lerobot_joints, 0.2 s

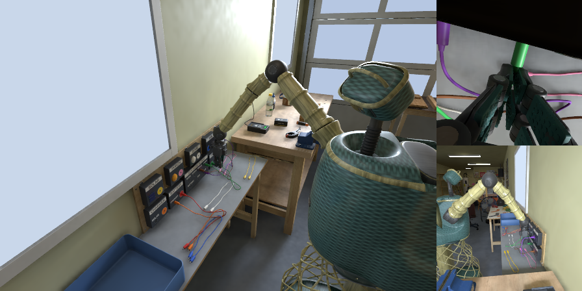R joints 136 27 1 103 -38 -33 26, 730 -425 73, 5 -1 -100, -23 -97 -1, 5. Torso joints 622. Base. Camera 325 843 942, 27 -84 -48, -96 -29 -2
{"j1.pos": 136.1, "j2.pos": 27.5, "j3.pos": 0.8, "j4.pos": 102.8, "j5.pos": -37.9, "j6.pos": -32.7, "j7.pos": 26.3, "grip.pos": 4, "t1.pos": 621.7, "forward.pos": 0.0, "left.pos": 0.0, "turn_left.pos": 0.0}

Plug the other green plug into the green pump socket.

{"j1.pos": 136.4, "j2.pos": 27.4, "j3.pos": 0.7, "j4.pos": 103.1, "j5.pos": -37.6, "j6.pos": -33.1, "j7.pos": 26.3, "grip.pos": 0, "t1.pos": 621.8, "forward.pos": 0.1, "left.pos": 0.0, "turn_left.pos": 0.0}
